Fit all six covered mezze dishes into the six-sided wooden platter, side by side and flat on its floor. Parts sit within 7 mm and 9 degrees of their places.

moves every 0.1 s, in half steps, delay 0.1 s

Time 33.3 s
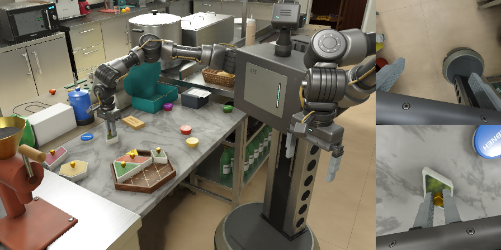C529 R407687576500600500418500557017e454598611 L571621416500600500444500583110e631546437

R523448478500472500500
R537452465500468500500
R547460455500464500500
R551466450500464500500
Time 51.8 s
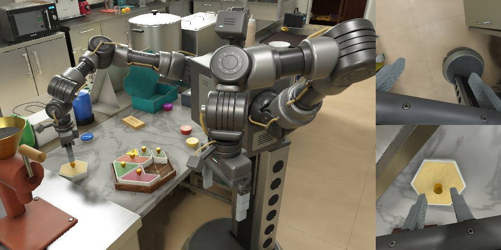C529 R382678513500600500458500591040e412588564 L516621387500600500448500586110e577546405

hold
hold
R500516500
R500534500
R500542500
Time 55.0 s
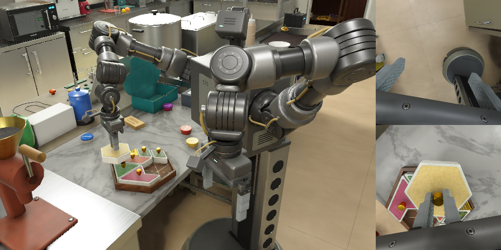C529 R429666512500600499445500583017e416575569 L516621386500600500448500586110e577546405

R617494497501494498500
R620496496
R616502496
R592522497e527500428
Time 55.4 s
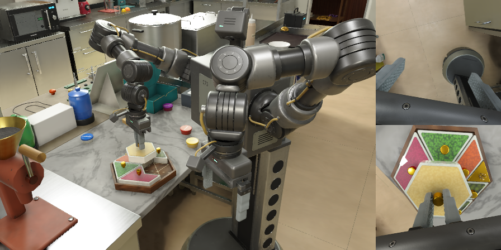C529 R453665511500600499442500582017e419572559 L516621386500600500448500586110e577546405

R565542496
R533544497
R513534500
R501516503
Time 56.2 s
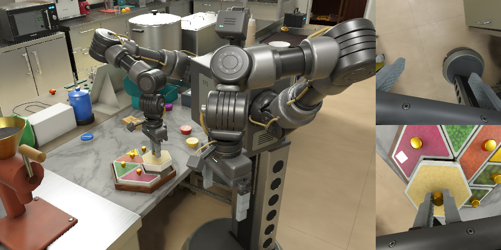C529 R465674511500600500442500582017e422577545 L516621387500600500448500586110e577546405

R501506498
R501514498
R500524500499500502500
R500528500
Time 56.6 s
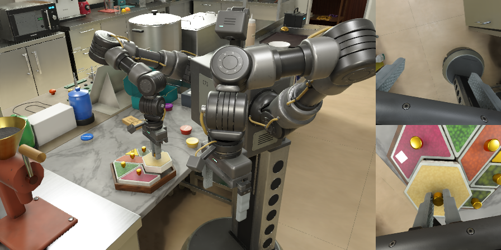C529 R465677510500600499442500582017e422578544 L516621387500600500448500586110e577546405

R500532500
R500530500
R500520500
R499512502
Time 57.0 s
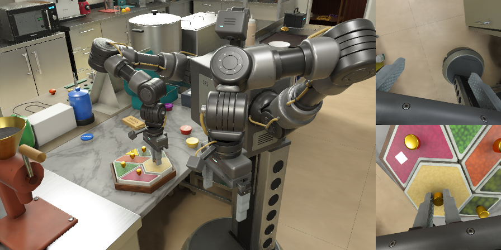C529 R465683510500600499442500582017e421584541 L516621386500600500448500586110e577546405

hold
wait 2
R502502501500500500523
hold
hold
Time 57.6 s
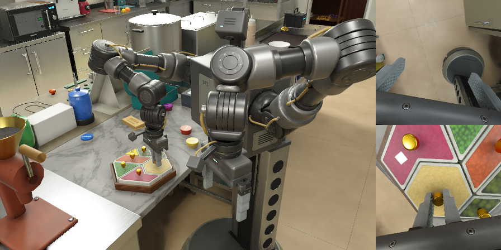C529 R465684510499600499442500582017e421586540 L516621386500600500448500586110e577546405

hold
hold
hold
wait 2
R500476500
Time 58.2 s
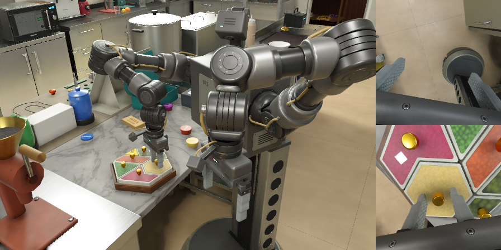C529 R465685510500600499442500582040e421586540 L516621386500600500448500586110e577546405

R500450500
R500422500e514426533
R500406500e520416543
R502416501e520428540
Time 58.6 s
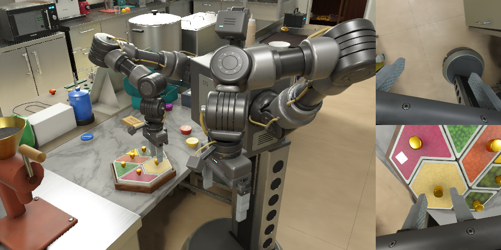C529 R465675510499600499442500582040e422578544 L516621386500600500448500586110e577546405

R501438503
R499468502
hold
hold
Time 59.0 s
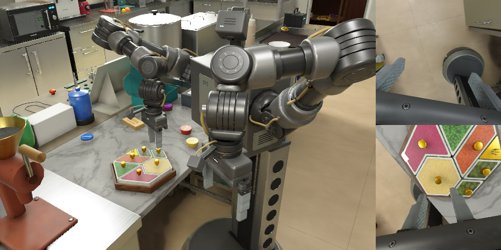C529 R465662510499600499442500582040e425567550 L516621387500600500448500586110e577546405

hold
hold
hold
hold
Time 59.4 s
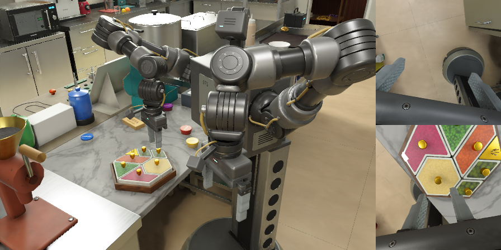C529 R465662510500600499442500582040e425567550 L516621386500600500448500586110e577546405

R500500500
hold
hold
hold
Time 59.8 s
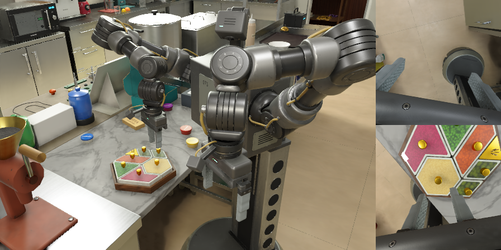C529 R465662510500600499442500582040e425567550 L516621386500600500448500586110e577546405

hold
hold
hold
hold
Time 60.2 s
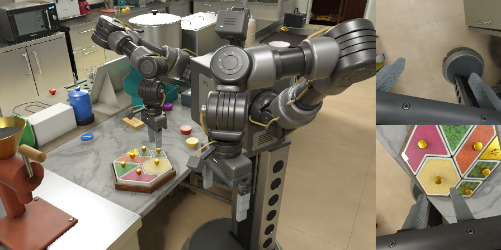C529 R465662510500600499442500582040e425567550 L516621386500600500448500586110e577546405

done
